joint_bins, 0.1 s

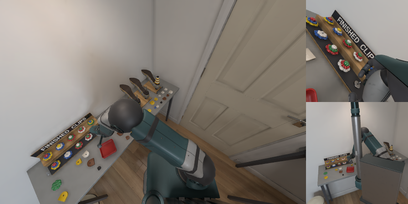R joints -67 47 106 -20 -1, 284 578 61, 8 16 -98, 36 91 18, 26, tips 16 18 107, 16 75 107, 7 43 74. Torso joints 657. Base. Camera 15 174 802, 61 1 -79, 1 -100 0

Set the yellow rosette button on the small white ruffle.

135 124 134 130 128 68 128 128 128 128 128 128 128 128 128 128 128 128 128
